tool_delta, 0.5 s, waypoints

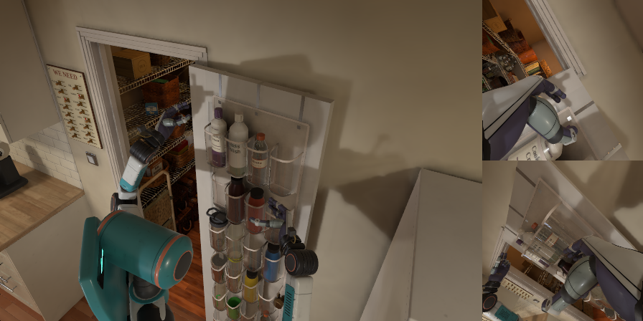R 87 717 788, -82 0 57, 57 0 82, 93, tips 15 -10 122, 21 103 119, 4 105 123, -13 105 119, -28 102 98. L -196 523 1117, 91 -37 17, 25 16 -96, 60, tips 15 -10 122, 24 -85 123, 6 -85 123, -9 -31 79, -19 -33 70. Camera 2395, 1 55 83, 100 -2 0

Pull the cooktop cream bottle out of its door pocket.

R500501499500500500500 L454510555525454487500t500500501i500500500m500500500r500500499l500501501
